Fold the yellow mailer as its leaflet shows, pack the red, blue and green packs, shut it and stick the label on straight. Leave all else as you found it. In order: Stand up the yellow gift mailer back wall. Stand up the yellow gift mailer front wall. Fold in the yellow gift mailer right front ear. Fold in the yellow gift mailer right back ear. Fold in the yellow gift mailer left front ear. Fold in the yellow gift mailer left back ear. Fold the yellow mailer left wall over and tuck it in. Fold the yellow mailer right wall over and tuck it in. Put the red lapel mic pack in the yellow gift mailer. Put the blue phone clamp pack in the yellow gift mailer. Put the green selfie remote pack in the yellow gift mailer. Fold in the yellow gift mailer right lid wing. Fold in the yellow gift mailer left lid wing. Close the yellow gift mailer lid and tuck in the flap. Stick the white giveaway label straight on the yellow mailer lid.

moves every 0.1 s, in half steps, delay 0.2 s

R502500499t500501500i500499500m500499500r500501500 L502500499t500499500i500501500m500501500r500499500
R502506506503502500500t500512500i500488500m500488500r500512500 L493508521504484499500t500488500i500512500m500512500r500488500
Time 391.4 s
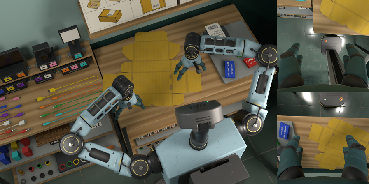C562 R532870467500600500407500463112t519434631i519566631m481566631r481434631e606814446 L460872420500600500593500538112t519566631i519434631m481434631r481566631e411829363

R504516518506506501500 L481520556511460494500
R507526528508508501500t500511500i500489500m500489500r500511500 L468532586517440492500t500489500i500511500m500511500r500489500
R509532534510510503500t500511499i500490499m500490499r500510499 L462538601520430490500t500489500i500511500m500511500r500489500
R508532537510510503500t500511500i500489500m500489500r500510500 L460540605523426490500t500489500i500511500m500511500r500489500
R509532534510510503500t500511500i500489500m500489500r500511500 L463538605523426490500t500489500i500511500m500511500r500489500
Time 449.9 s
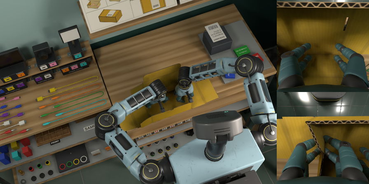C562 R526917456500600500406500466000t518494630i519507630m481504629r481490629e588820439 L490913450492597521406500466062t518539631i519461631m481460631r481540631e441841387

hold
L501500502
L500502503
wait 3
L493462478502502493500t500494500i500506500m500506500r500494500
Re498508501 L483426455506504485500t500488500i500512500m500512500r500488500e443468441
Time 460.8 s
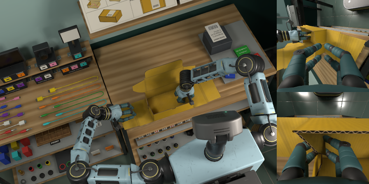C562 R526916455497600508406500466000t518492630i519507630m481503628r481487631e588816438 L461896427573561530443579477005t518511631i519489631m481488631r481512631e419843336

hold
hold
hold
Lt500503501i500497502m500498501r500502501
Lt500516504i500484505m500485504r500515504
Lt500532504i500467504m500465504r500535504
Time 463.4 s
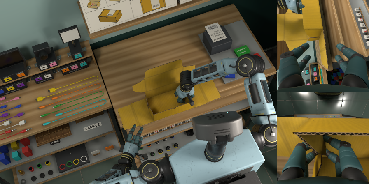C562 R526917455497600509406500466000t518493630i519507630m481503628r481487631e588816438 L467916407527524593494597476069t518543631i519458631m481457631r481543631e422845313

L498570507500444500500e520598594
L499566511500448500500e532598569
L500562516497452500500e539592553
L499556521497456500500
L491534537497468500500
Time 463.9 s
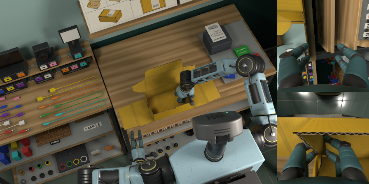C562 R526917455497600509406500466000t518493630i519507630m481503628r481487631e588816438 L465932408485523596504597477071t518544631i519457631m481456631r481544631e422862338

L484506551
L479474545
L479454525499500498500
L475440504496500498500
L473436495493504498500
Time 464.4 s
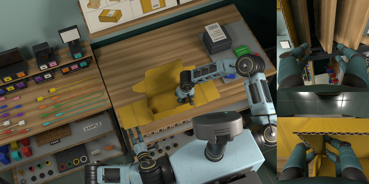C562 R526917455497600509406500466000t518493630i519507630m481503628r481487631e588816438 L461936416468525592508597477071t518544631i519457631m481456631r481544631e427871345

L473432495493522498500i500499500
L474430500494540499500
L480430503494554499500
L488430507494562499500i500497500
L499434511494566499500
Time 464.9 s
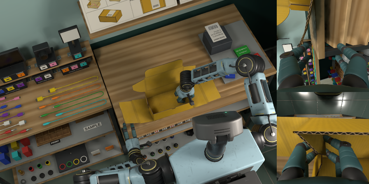C562 R526917455497600509406500466000t518493630i519507630m481503628r481487631e588816438 L456922415482530594505596471070t518544631i519458631m481456631r481544631e421857332

L508442514493564501500i500496500
L511458514492556503500
L508472514492548503500
L508480514494542502500i500497499
L507482515495542504500
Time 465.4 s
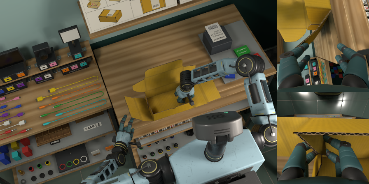C562 R526917455497600509406500466000t518493630i519507630m481503628r481487631e588816438 L457909418525534591491594468071t518544631i519456631m481456631r481544631e422842313

L508482517495542504500
L511484517494546505500
L513484520491552505500
L517484525492558506500
L517484528491562507500i500498500
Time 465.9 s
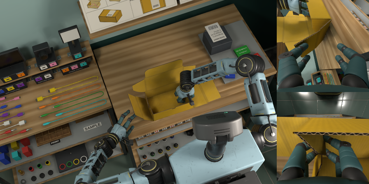C562 R526917455497600509406500466000t518493630i519507630m481503628r481487631e588816438 L459905421549537579480593469072t518544631i519456631m481456631r481544631e422841315

L518484529492564509500
L519484531492564509500
L525484531495560509500
L532482531496546508500i500499501
L541480529498528507500
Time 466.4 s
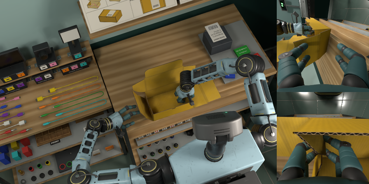C562 R526917455497600509406500466000t518493630i519507630m481503628r481487631e588816438 L463901426579544543461590479072t518544631i519455631m481456631r481544631e419848330

L546480530498512507500i500500501
L549482527
L550486524498500504500
L550490522
L550498519
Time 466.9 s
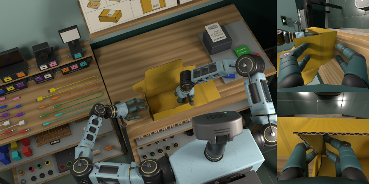C562 R526917455497600509406500466000t518493630i519507630m481503628r481487631e588816438 L471898432583549528454587484072t518544631i519456632m481456631r481544631e420851343

L549504517500500503500i500499499
L548510516499500506500
L545514515496500511500
L538516513492500519500
L531514511491500527500
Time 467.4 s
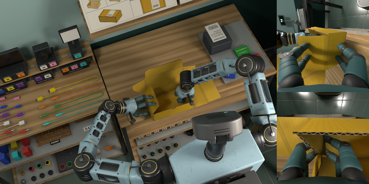C562 R526917455497600509406500466000t518493630i519507630m481503628r481487631e588816438 L482898436581551528451586484071t518544631i519457631m481456631r481544631e421852348

L525512509489500531500
L519512505490500533500i500500501
L517516505489500534500m500499500e508488532
L514518504489500531500e510488535
L511514504492500522500e508494527
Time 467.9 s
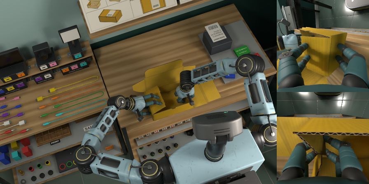C562 R526917455497600509406500466000t518493630i519507630m481503628r481487631e588816438 L487901438569568524435573478072t518544631i519455631m481457631r481544631e422849355

Lm500499500
hold
hold
Rt501513494i500480490m500486492r500520490 L505510503498500507500i500503494m500503493
Rt501522487i500468478m500474481r500533479 L507520505496502514500i500514483m500515482
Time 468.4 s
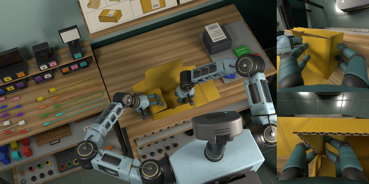C562 R526917455497600509406500466000t518493630i519507630m481503628r481487631e588816438 L488903438561577521427564475072t518544631i519456631m481456631r481544631e423847359

Rt501529480i500459466m500465469r500542467 L507524505493502521500i500516482m500515483
Ri500459465 L505524503493502521500t500493500i500511500m500508501r500490500
L501522502493500521500t500494500i500499510m500497511
R504516499503500500500 L500522500493500521500i500496512r500492500
L503534500490500523500t500497500i500500507m500500506r500494500
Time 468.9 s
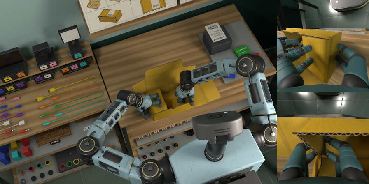C562 R526917455497600509406500466000t517494629i519507630m481502628r481488630e588816438 L488906439552583518421555474059t519542631i519467620m481467620r481542631e425846363

L505530503491500525500t500498498i500504501m500504500r500496498
L503522500493500526500
L500520500491500527500
L500518500489500529500
R503514500 L499516498489498529500i500501499m500501499r500499499
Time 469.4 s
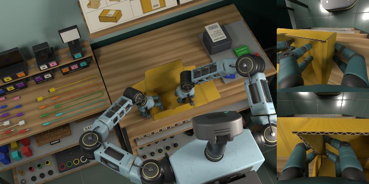C562 R526917455497600509406500466000t517494629i519506629m481502628r481488630e588816438 L488911439538592513413540472055t519537629i519466628m481466627r481535630e427845368

R504510502497500500500 L497512500491500530500
R502506503492500496500 L496512498491500527500t500500499
R502500503488500494500 L493510498491500525500
R502496503486500496500 L493510498492500522500
R501494502 L493508498495500519500i500501499r500500499
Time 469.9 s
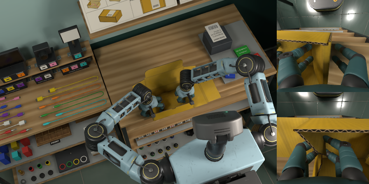C562 R526917455498600506406500466000t517494629i519507630m481502628r481489630e588817438 L487915439518598506407519469054t519537628i519466627m481467626r481533629e431842376

L495506497495500517500m500501499
L495504494496500514500
L496504495496500511500t500499499
L498504497499500508500
L500504497499500506500
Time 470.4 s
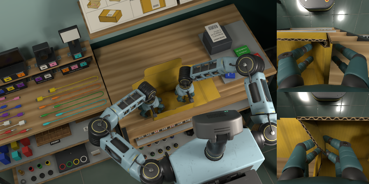C562 R526916456500600501406500466000t517494629i519507630m481502628r481489630e588819439 L485916438505600502405505469054t519537628i519467626m481467625r481533628e435841380

Li500501499m500500499r500500499
hold
Lt500500499
hold
Lm500501499r500500499
Li500501499
hold
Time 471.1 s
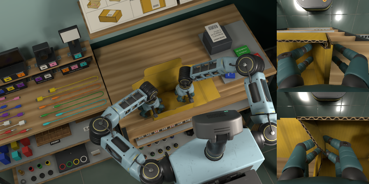C562 R526916456500600501406500466000t517494629i519507630m481502628r481489630e588818439 L484917438502600501405502469053t519536626i519467625m481467624r481533626e436840381

Lt500500499
R502498499500500500500 Li500501499
Lm500501499r500500499
hold
Li500501499
Lt500500499m500501499
R502502499
R502502499497500500500 L500500497
Li500502499m500501499r500499499
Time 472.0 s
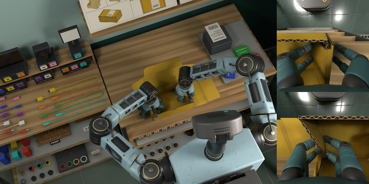C562 R526916456500600501406500466000t517494629i519507630m481502628r481489630e588818439 L484917438502600501405502469053t519535625i519467624m481467623r481533625e436841381

R502502499 L499500498
Lt500499499
Lr500500499
Li500502499
Lm500502499
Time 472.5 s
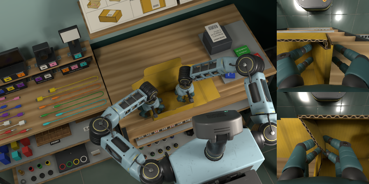C562 R526916456500600500406500467000t517494629i519507630m481502628r481489630e588819439 L484917438502600501405502469052t519535624i519467623m481467622r481532624e436841381

Lr500500499
Li500502499
Lm500501499
hold
Lt500500499i500501499m500501499
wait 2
Li500502499m500501499r500500499
hold
Li500502499
Lt500500499m500501499
R502500499500500500500
Li500502499r500500499
Li500502498m500501499
hold
Lt500499499
Lm500502499r500500499
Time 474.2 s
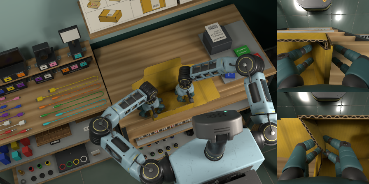C562 R526916456500600501406500467000t517494629i519507630m481502628r481489630e588818439 L484917438502600501405502469050t519534621i519468620m481468619r481532621e436841381

hold
Lt500500499i500502499r500499499
hold
Lt500500499
R502502499 Li500502499m500502499r500500499
R502502499498498501500 Lt500499499i500502498m500502498r500499498
hold
Lt500499499m500502498
Lt500499499i500502499r500499499
Lt500499499i500502499m500502499r500499499
Lt500499499i500503499m500503499r500499499
Lt500499499i500503498m500503498r500499499
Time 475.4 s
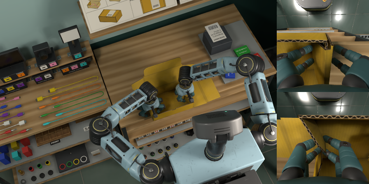C562 R526916456499600500406500466000t517494629i519507630m481502628r481489630e589819439 L484917438502600501405502469046t519532618i519470618m481470617r481529618e436841381

Lt500499499i500503498r500499499
Lt500499499i500503498m500503498r500499499
L500498497502500493500t500499498i500503498r500499498
L499496498505500483500m500503498
L498494497507500477500t500499498i500503498r500499498
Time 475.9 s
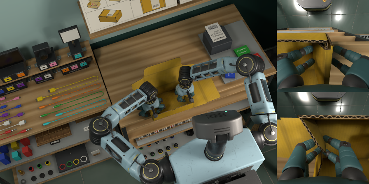C562 R526916456499600500406500466000t517494629i519507630m481502628r481489630e589819439 L484917438502600501405502469042t519530617i519472616m481472615r481528617e436841381

R502502499 L498494497509500475500t500498499i500503498m500503498r500498499
L498494497509500475500t500497498i500504497m500504497r500497498
L499494498508500478500t500497499i500505497m500505497r500496498
Lt500497498i500505496m500506496r500496497
Lt500496498i500506496m500506496r500496497
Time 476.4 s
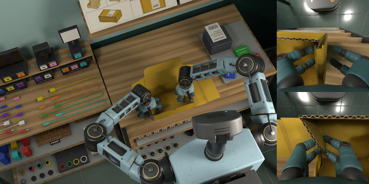C562 R526916456499600500406500466000t517494629i519507630m481502628r481489630e589819439 L484916438518598506407519469037t519527614i519474614m481475613r481525614e431842375

L502498499500500497500t500496497i500506496m500506496r500495496
Lt500494495i500507494m500507494r500493494
Lt500494494i500508493m500508493r500493493
Lt500491494i500511493m500512493r500491493
Li500510495m500510495r500493496
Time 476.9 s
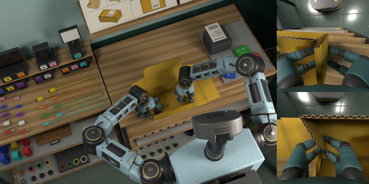C562 R526916456499600500406499466000t517494629i519507630m481502628r481489630e589819439 L484916438523597508408524469026t519522610i519479610m481480609r481519609e429843373

Li500508497m500509497r500494498
Ri500459464r500540468 Lt500495498i500508497m500508497r500494499
Li500508496m500508496r500494498
L500500497498502507500t500496498i500508495m500508495r500493496
R504502499 L502504499496502514500i500507495r500494496
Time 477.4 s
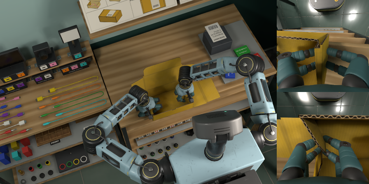C562 R526916456499600500406499466000t517494629i519507630m481502628r481489630e589819439 L484916438523597508408524469010t519514606i519487606m481487606r481513605e429843373

L502504499494500518500t500499500i500503498m500503498r500497499
L503506500494500518500t500502501i500499500m500499500r500500501
L504506499495500517500t500503502i500497502m500497502r500502502
L504508499495500517500t500503502i500496503m500497503r500503502
L504508499494500518500t500503501m500497502r500503502
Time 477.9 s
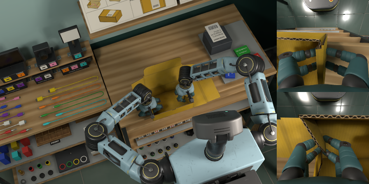C562 R526916456499600500406499466000t517494629i519507630m481502628r481489630e589819439 L484916438513599504406513469009t519513607i519489605m481489605r481512605e432842376

L504504499495500517500t500501501i500497502m500496502r500503503
Li500498502m500497502r500503503
L503500500499500506500t500500501r500502503
hold
Lr500500501
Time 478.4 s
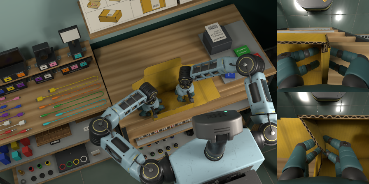C562 R526916456499600500406500466000t517494629i519506630m481502628r481489630e589819439 L484918438502600501405502468015t519516609i519485609m481484609r481516609e435841381

Lr500499499
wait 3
L502498496
hold
hold
L502500499
hold
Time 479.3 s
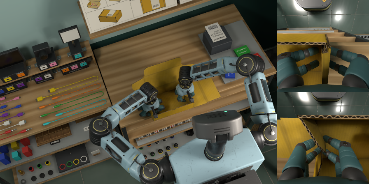C562 R526916456499600500406500466000t517494629i519506630m481502628r481489630e589819439 L484918437502600501405502468016t519516609i519484609m481484609r481516609e436841381

Lt500498500i500503500m500502500r500497500
Lt500498499i500504498m500504498r500496498
Lt500492494i500512491m500512491r500488491
Lt500488490i500517484m500518484r500482484
Lt500490492i500515488m500515488r500484487
Lt500494496i500510493m500509494r500488492
Lt500496498i500507496m500507496r500491494
L503498500500502500500t500497499i500506497m500505497r500492496
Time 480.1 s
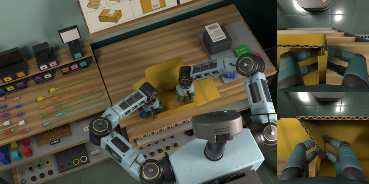C562 R526916456499600500406500466000t517494629i519506630m481502628r481489630e589819439 L484918437501600501405502468003t519511605i519491605m481492604r481511606e436841381

R500502497 Lt500498499i500505497m500504497r500493496
L502498499501502494500i500504497m500504497r500494496
L502496499503500488500t500498499m500503498r500494496
L500494497506500482500i500503497r500495497
L499494498508500478500t500499499m500503498
L498494497509500475500
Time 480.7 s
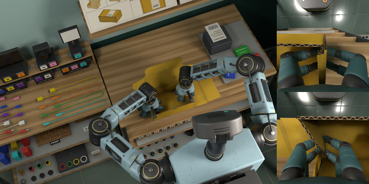C562 R526916456499600500406499466000t517494629i519506630m481502628r481489630e589819439 L484918437505600501405505469005t519512607i519491606m481491606r481512607e435842380

L498494497509500475500t500499500i500504497r500496498
L498494497508500481500
Li500505496m500505496
Rr500540469 Lm500505495
Lr500497499
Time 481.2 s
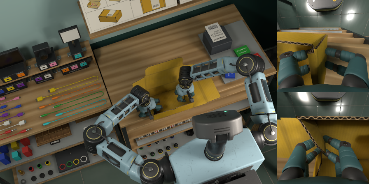C562 R526916456499600500406499466000t517494629i519506630m481502628r481489630e589819439 L484917437521598507407522469006t519511607i519489607m481489607r481511606e430844373

hold
Lt500500501i500505496r500498500
L499502498497500505500t500501501i500504496m500504496
L499508498496500514500r500499500
L500512500493500521500
L502514499493502523500m500503496r500499500
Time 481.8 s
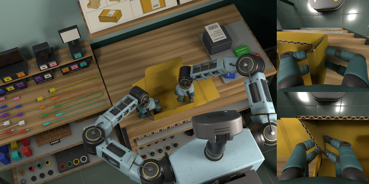C562 R526916456499600500406499466000t517494629i519506630m481502628r481489630e589819439 L484917437521598507408522469007t519512607i519489607m481489607r481511607e430844373

L502516499491500525500i500503497
L502518499491500525500m500502498
L502520499492500519500i500501499r500499501
L502522499494500512500i500501501m500501500
L503520500i500500501
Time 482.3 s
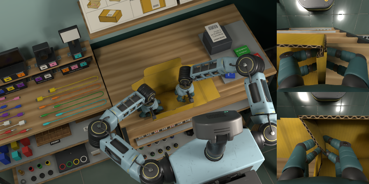C562 R526916456499600500406499466000t517494629i519507630m481502628r481489630e589819439 L484920437504600501405504468006t519513607i519491604m481491604r481512607e434843379

L504520499r500498500
L504518499m500500501e504500505
L503520498
hold
L503518498t500499499m500500502r500496498
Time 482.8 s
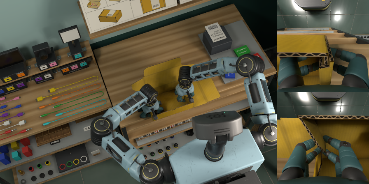C562 R526916456499600500406500466000t517494629i519506630m481502628r481489630e589819439 L484922437500600500405500468006t519513608i519490605m481491604r481513608e437843382

Lm500500501
hold
Lr500497498
hold
L503520498r500499499
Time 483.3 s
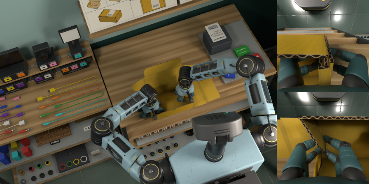C562 R526916456499600500406500466000t517494629i519507630m481502628r481489630e589820439 L484922437500600500405500468006t519513607i519490605m481490606r481512607e437843382

L503522498t500501500i500499500m500499500r500501500
Lt500503500i500497500m500497500r500503500
Lt500503500
Lm500497500
hold
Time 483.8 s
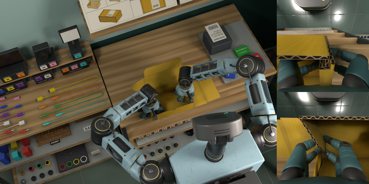C562 R526916456499600500406499466000t517494629i519507630m481502628r481489630e589820439 L484923437500600500405500468010t519515607i519489605m481489606r481515607e437843382

L500520497i500499500m500499500
hold
hold
R510500503499500498500t501519489i500470479m500475482r500529483 Lt500497502i500501504m500502503r500497502
R514498504499502498500t500505498i500492496m500494497r500507497
R519496508499504498500t500498500i500501500m500502500r500498500 Lt500497502r500499502
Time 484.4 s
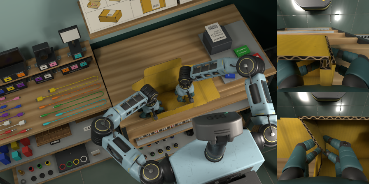C562 R526916456499600500406499466000t517494629i519507630m481502628r481489630e589820439 L484923437500600500405501468013t519516607i519487605m481487606r481516607e437843382

R520492510t501496500i500503500m500503500r500496500 Lt500501500i500499501m500499501r500500499
R519474508t501493500i500506500m500508500r500493500 Lt500500499i500501499m500501499r500498498
R515452506498502501500t501483501i500516500m500520501r500485500 Lt500498497i500503497m500503497r500495496
R512434506498502507500t501486501i500514500m500518502r500490500
R512428506494502515500t501491501i500510501r500495500 Lt500496498i500504498m500504498r500494497
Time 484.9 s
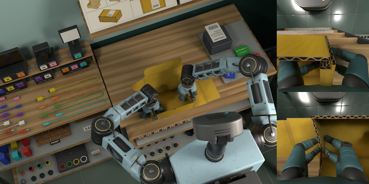C562 R530914457500600500405500468005t517490629i519510630m481506628r481485631e592819439 L484923437500600500405500468010t519515609i519488608m481488608r481515608e437843382

R518426506489500531500
R528428506483500549500m500502501
R546448507480500562500
R563474509478502566500m500501501
R577496511478504566500
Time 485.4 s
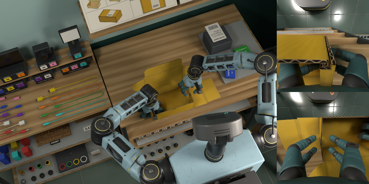C562 R533899458483598495406483469032t518476631i519524631m481523630r481476631e608814437 L484923437500600500405500468006t519513608i519491606m481491606r481513608e437843382

R581506510478504566500
R581508510478504566500
R579510509480504562500
R555506508486502544500
R527504505
